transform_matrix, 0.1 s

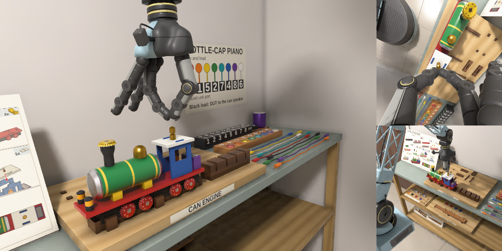R 685 122 216, 0 -1 -100, 87 50 -1, 0, tips 0 -12 176, 30 116 165, 0 7 178, -30 114 165. Camera 229 402 280, 80 -57 -19, -59 -81 -6
matrix: -0.500 0.866 -0.002 0.685 0.866 0.500 -0.007 0.122 -0.005 -0.006 -1.000 0.216; gripper: 0.000; thumb: 0.000 -0.012 0.176; index: 0.030 0.116 0.165; middle: 0.000 0.007 0.178; ring: -0.030 0.114 0.165

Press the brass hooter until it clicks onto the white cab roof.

matrix: -0.500 0.866 -0.002 0.680 0.866 0.500 -0.007 0.121 -0.005 -0.006 -1.000 0.225; gripper: 0.043; thumb: 0.000 -0.041 0.177; index: 0.030 0.121 0.161; middle: 0.000 0.039 0.179; ring: -0.030 0.123 0.158
